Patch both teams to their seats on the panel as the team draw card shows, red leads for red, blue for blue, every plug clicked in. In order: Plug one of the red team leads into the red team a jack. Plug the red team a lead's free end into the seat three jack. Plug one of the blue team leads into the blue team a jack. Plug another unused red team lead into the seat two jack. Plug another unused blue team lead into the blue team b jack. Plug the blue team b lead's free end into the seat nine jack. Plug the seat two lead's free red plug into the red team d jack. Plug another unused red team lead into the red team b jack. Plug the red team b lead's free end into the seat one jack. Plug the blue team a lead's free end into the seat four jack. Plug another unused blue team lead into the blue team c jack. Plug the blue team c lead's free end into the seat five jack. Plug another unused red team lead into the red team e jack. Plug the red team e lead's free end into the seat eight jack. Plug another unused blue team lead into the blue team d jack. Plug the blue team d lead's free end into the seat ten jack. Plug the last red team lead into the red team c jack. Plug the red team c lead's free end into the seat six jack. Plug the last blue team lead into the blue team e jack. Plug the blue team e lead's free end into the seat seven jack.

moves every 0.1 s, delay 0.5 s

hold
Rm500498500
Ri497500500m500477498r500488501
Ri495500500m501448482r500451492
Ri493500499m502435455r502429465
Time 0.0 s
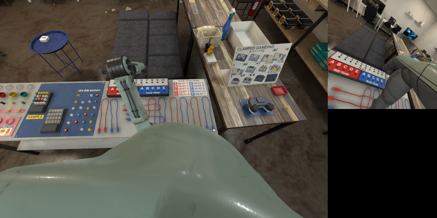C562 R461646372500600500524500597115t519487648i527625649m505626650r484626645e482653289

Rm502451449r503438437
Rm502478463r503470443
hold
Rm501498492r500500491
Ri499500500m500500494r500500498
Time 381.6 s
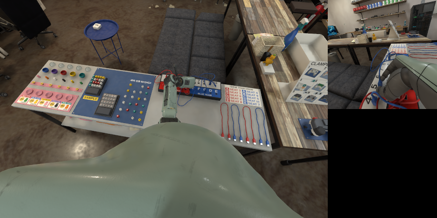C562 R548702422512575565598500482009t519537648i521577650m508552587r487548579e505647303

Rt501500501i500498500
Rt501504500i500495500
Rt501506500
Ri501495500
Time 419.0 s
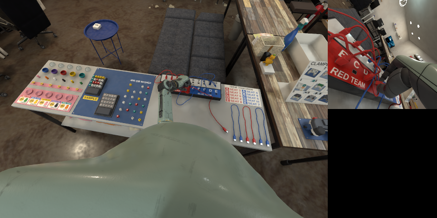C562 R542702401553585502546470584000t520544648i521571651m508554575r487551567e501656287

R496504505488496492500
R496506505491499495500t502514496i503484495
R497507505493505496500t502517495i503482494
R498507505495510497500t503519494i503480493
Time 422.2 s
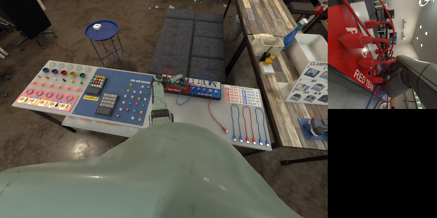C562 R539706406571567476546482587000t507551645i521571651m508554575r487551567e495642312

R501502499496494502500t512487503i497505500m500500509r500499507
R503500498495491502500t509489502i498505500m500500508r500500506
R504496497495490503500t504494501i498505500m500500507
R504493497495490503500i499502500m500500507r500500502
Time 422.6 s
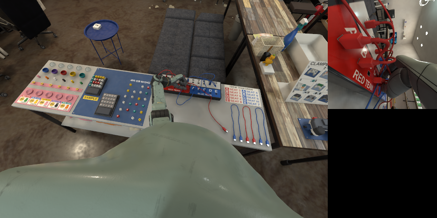C562 R539705406570567476546483587000t509549646i523571651m508553577r487550570e495642311

R504490498495489503500t500499500i500499500m500499502
R503487499496489503500t498502499m500500499
R502489499497492502500t497503500m500500498
R501493499498495501500
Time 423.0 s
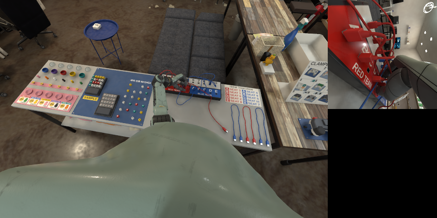C562 R540705405571567479537490592009t521537649i521576650m508553588r487548579e497645305

R501497500499497500500
R500500500499499500500t500501500
hold
hold
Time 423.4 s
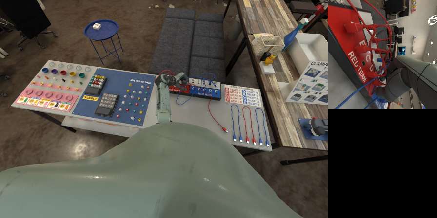C562 R541700405571569486522498598010t521535649i521576650m508553590r487548580e499651297

Rt500503500i500499500
Rt500506500i501495500
hold
Rt500505500i501495500
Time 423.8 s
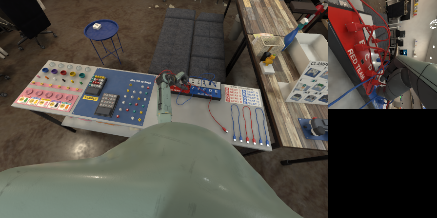C562 R541699405571569487518500598008t519537649i521575650m508553590r487548580e500651296

Rt500505499i500496499m500500499
Rt502518494i503483494m500500497r500500497
Rt503529488i505472488m500499496r500500496
Rt502522491i504479491m500500496
Rm500500496r500500496
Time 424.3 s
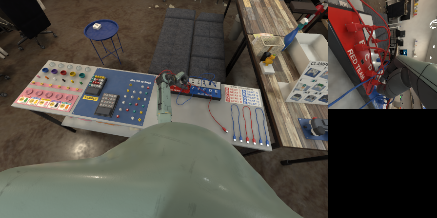C562 R541699405571569487518500598000t520542649i522571650m508553590r487548580e500651296

R500502500t502520492i503481492m500500496
R500504499t502518493i502482493m500500496r500500497
R500506499m500500496r500501497
R500508499t502517494i503483494m500500496r500501497
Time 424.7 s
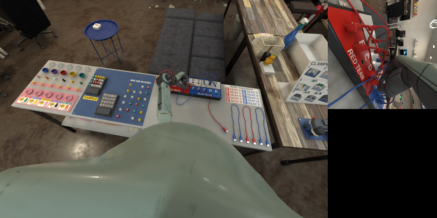C562 R541699405571569487518500598000t520547648i522567649m508552587r487549577e500651296

R499510498t502516494i503484494m500500496r500501497
R499512498t503515495i503485495m500500497r500501497
R500513498t503513496i502486495m500501497r500501497
R500514497t504511496i502487495
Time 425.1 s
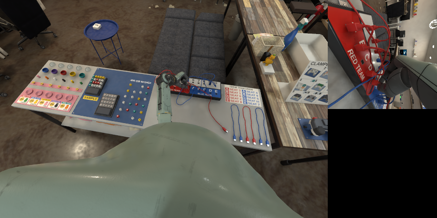C562 R541700405571569487518500598000t519547648i522568649m508553581r487549573e500651296

R501514497t504510497i502488496r500502498
Rt504508498i501490497
R502510497t504507498i501492498m500500501r500500501
Rt504509497i502491497
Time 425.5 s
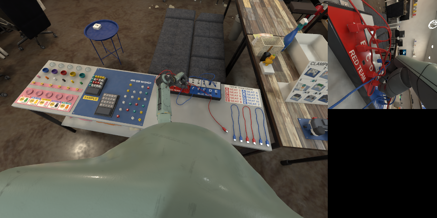C562 R541700406571569488518499598000t517548648i522568650m508553578r487550569e500651297

Rm500500502r500499502
R502507498t504504499i501495498m500500502r500499503
R501505499t503495501i500503500m500496505r500498507
R501503500t503489501i499508500m500499506r500498510
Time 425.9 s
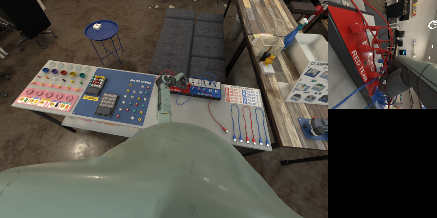C562 R541702405571569488518499598000t516547648i522568650m508554576r487552567e500651297

R500500500t502488501i499509501m500500505r500498508
R500496500t501491500i499508500m500500504
R499493500t500496500i499503500m500500503r500500502
R496490501t500499500
R492485502t500501500i500499500m499500503
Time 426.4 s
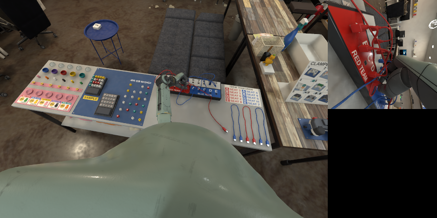C562 R541702405571569487518499598000t518544648i522570650m508551580r487549573e500651296

R487478503
R481471504m500500503
R476463503m500501502
R479459500500501500500
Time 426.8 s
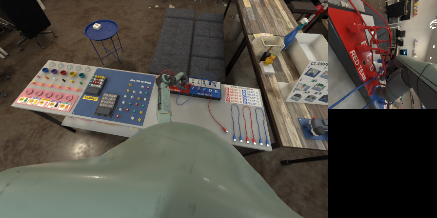C562 R540699405571569487518500598012t520534649i520578650m508552586r487548580e500651296

R501468484501505502500
R525481467502508503500
R538492459502510504500
R542498458502511505500
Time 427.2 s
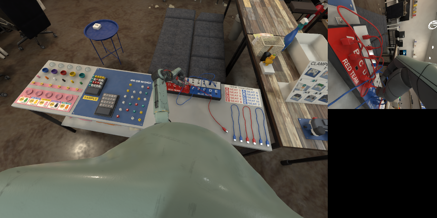C562 R533689406571569487518500598011t520535649i521578650m508551589r487548580e498651297

R542502458502512504500
R542503458503513504500
R542504458503514505500
R542505458503514505500
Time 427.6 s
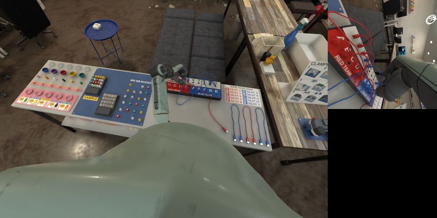C562 R537677397567572484526498597011t520535649i521578650m508552589r487548580e498652294

R542505459503514505500
R541505459503514505500
R541506459503514505500
R541506458503514505500
